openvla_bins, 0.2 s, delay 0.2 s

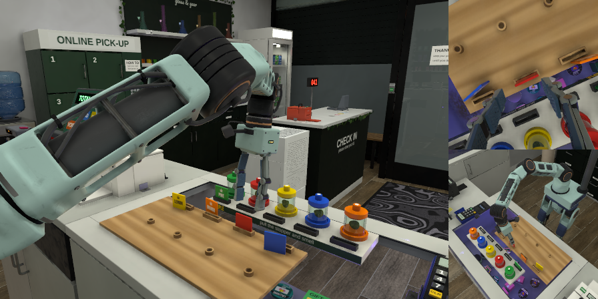R 64 122 779, -11 98 16, -61 -20 77, 66. Base. Camera 420, -1 -97 -25

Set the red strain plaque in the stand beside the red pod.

127 128 128 128 126 127 123 128 128 128
